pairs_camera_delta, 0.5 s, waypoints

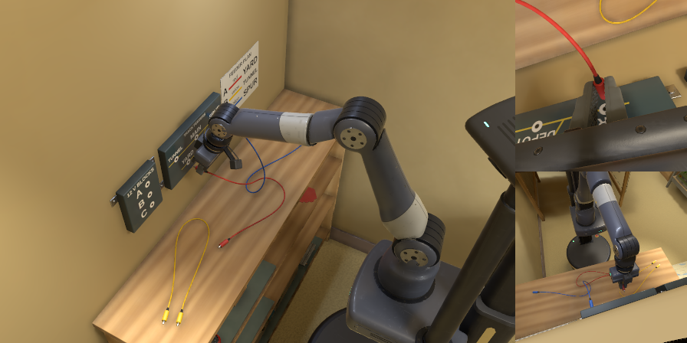R -154 -10 1416, -34 51 79, -48 63 -62, 12. Base. Camera 1235, 0 -69 -73

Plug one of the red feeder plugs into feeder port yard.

position x=-7 y=-8 z=+7 rotation rx=+0.0 ry=+0.0 rz=+0.7 grip=-12 | base forward=+0 left=+0 turn_left=+0.0
